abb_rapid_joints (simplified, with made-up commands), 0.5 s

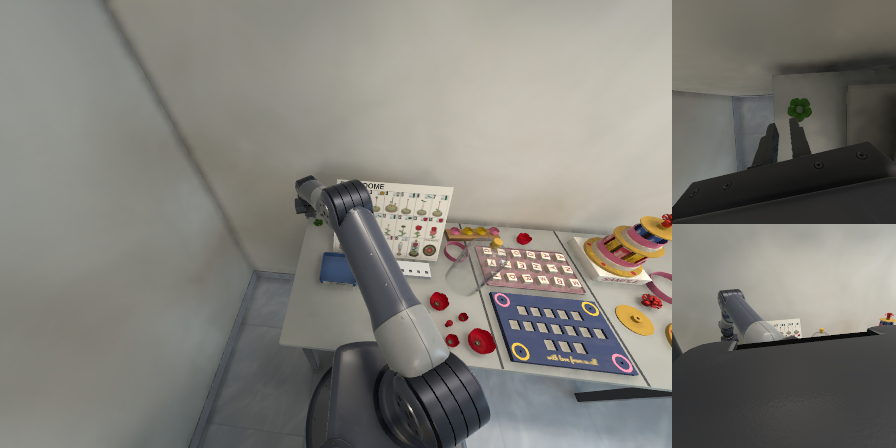R joints -30 77 40 -6 47 20, 672 335 74, 27 7 -96, 24 -97 0, 19. Torso joints 583. Base. Head 6 50. Camera 18 163 824, 63 6 -77, 10 -100 0
MoveAbsJ [-30.0,77.2,39.6,-6.0,47.4,19.6], v10, fine, tool0;
g_MoveTo 18.5;
Set_torso [583.0];
Set_base [0.0,0.0,0.0];
Set_head [5.7,50.3];

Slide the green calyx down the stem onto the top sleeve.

MoveAbsJ [-28.2,88.5,20.3,-9.7,56.4,32.6], v200, fine, tool0;
Set_base [-0.1,-0.3,0.0];
